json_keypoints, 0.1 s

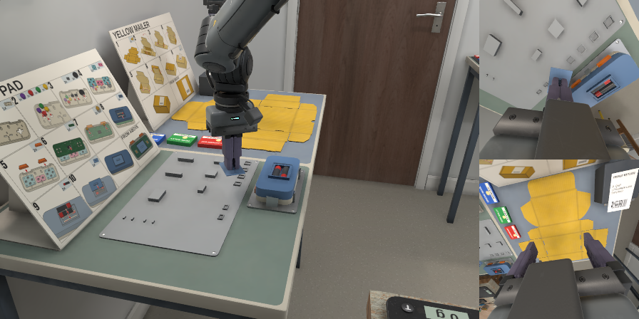R 370 -268 257, 0 0 -100, 0 -100 0, 94. L 206 221 77, 0 0 -100, -85 -52 0, 5. Base. Camera 9 964 470, 21 -87 -45, -97 -24 0
{"right": {"points": [369.6, -268.2, 376.7, 369.5, -211.1, 256.7, 369.5, -325.1, 256.7]}, "left": {"points": [206.1, 220.6, 196.6, 195.1, 214.2, 76.6, 216.5, 227.3, 76.6]}, "base": [0.0, 0.0, 0.000]}

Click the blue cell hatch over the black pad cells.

{"right": {"points": [369.9, -268.2, 376.7, 369.9, -211.2, 256.7, 369.9, -325.2, 256.7]}, "left": {"points": [165.5, 200.3, 196.7, 153.2, 196.2, 76.8, 176.4, 203.7, 76.6]}}
